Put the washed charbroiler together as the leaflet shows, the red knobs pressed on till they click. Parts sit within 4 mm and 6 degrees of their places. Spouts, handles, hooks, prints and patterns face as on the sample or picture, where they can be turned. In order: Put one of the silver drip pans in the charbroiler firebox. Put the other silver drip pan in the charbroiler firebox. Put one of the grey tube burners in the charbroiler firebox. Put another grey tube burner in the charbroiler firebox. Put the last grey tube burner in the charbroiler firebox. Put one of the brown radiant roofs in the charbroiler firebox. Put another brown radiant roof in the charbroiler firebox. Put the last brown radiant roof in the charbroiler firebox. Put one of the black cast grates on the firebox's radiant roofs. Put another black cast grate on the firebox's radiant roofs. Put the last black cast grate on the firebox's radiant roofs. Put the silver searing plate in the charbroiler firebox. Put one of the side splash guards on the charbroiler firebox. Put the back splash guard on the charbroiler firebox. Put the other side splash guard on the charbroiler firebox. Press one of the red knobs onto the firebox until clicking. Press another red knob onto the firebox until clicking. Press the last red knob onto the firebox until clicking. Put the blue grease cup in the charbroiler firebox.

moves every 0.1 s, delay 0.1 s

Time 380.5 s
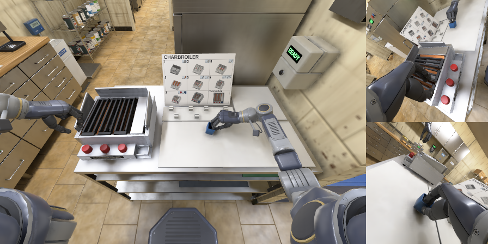C552 R543654355457590507411456515000t515539624i523553625m506552625r490540558l479540553e591619275 L401607323500600500435500424025t515473625i524434626m507433625r490460566l479461560e385603246 E500552

R473473486499511501500e497513478
R466466483499514501500r500501499l500501499
R462463482499516501500
R460461481499516502500
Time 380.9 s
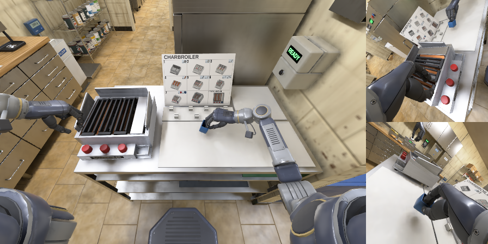C552 R532643350458590512415456529000t515539624i523553625m506552625r490541557l478541552e589625266 L401607323500600500435500424025t515473625i524434626m507433625r490460566l479461560e385603246 E500552

R460461481499516502500r499502499
R460462482499516502500
R460465481498516502500
R460471481498516502500
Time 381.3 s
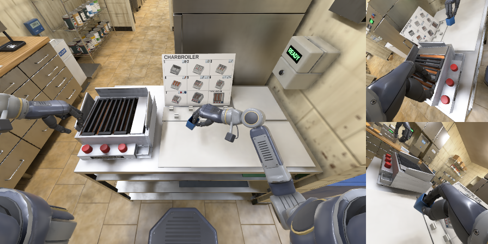C552 R514627343460589521425455549000t515539624i523553625m506552625r490543556l478542551e583630260 L401607323500600500435500424025t515473625i524434626m507433625r490460566l479461560e385603246 E500552

R460479481499517503500
R461488481500517503500
R461495482500517502500
R461499482499517502500
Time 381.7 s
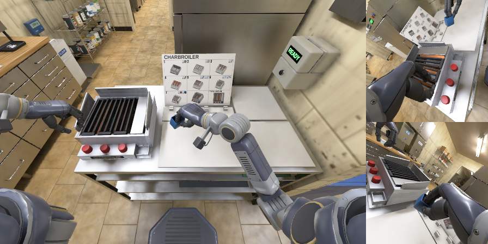C552 R496617335464589529441454567000t515539624i523553625m506552625r490543556l478542551e574633261 L401607323500600500435500424025t515473625i524434626m507433625r490460566l479461560e385603246 E500552

R462500482499517502500
R462500483500516502500
R461500483501516502500e473492531
R461500482501517502500e466488534
